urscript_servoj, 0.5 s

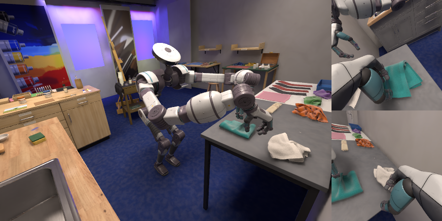R joints 114 27 -53 65 83 -82 -3, 933 -99 955, -22 15 -96, 75 66 -7, 37, tips 21 29 153, 29 87 155, 6 86 154. L joints 117 45 -71 96 98 -77 -27, 762 129 901, -3 13 -99, -21 97 14, 32, tips 22 -32 153, 30 -84 154, 6 -85 154. Torso joints 280. Base. Camera 1176 -867 1407, -72 57 -41, 65 76 -8
servoj([1.9865, 0.4658, -0.9195, 1.1395, 1.4544, -1.4310, -0.0604]) # right
rq_move(176) # right
set_thumb([0.021, 0.029, 0.153]) # right
set_index([0.029, 0.087, 0.155]) # right
set_middle([0.006, 0.086, 0.154]) # right
servoj([2.0393, 0.7773, -1.2355, 1.6799, 1.7124, -1.3515, -0.4784]) # left
rq_move(187) # left
set_thumb([0.022, -0.032, 0.153]) # left
set_index([0.030, -0.084, 0.154]) # left
set_middle([0.006, -0.085, 0.154]) # left
set_torso([0.280])
set_base([0.000, 0.000, 0.0000])

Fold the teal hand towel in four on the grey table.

rq_move(175) # right
set_thumb([0.021, 0.030, 0.153]) # right
servoj([2.0371, 0.8040, -1.2417, 1.7506, 1.6489, -1.3141, -0.3073]) # left
rq_move(181) # left
set_thumb([0.021, -0.030, 0.153]) # left
set_index([0.030, -0.085, 0.154]) # left
set_middle([0.006, -0.086, 0.154]) # left
